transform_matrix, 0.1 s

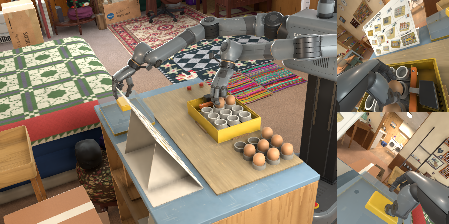R 735 -572 902, 17 -5 -98, 93 -31 18, 22, tips 16 20 123, 26 72 125, 6 44 75, -13 40 67. L 466 -222 888, -1 -1 -100, -94 -33 2, 33, tips 17 -21 123, 26 -69 125, 6 -71 125, -14 -42 56. Base. Camera 1538 758 1704, -54 -67 -51, -74 66 -9
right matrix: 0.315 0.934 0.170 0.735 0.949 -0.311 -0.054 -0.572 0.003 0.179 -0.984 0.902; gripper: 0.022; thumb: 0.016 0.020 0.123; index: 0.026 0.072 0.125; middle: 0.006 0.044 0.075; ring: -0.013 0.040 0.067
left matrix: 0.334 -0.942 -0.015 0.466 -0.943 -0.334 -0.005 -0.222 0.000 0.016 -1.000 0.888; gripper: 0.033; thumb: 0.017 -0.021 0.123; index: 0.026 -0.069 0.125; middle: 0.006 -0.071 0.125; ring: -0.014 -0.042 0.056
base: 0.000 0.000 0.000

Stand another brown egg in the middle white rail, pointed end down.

right matrix: 0.315 0.934 0.171 0.735 0.949 -0.311 -0.053 -0.572 0.003 0.179 -0.984 0.902; thumb: 0.017 0.020 0.123
left matrix: 0.333 -0.943 -0.013 0.467 -0.943 -0.333 -0.009 -0.221 0.004 0.015 -1.000 0.883; gripper: 0.018; thumb: 0.018 -0.032 0.121; index: 0.026 -0.064 0.124; middle: 0.006 -0.065 0.123; ring: -0.013 -0.042 0.056
